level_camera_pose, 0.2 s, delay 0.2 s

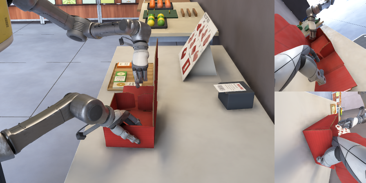R -16 591 868, 69 71 -12, 9 9 99, 3, tips 19 52 132, 23 71 134, 6 71 133, -12 70 131. L -12 543 1221, 0 100 3, 1 -3 100, 17, tips 17 -31 120, 17 -81 123, 7 -47 80, -11 -43 71. Base. Camera 627, -1 43 90, 100 3 0
R496648467569571488509509599003t500500500i500500500m500500500r500500500 L497636555500600503501497600017t500500500i500500500m500500500r500500500 B500500500

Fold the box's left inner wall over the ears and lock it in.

R496650467570571487508509599000t504531481i500484495m500493498r500497499 L498640567500600490501510600027t498510502
